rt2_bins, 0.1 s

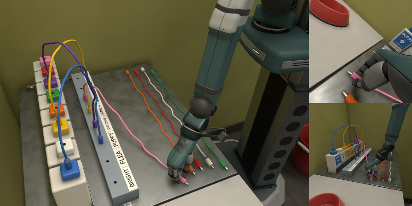R 467 384 15, -8 13 -99, 87 50 -1, 2, tips 14 33 125, 16 58 126, 6 43 68. Base. Camera 636 862 726, -13 -76 -64, -99 16 1

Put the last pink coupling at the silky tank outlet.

0 128 128 128 131 129 125 255 128 128 128 128 128 128 128 128 128 128 128 128
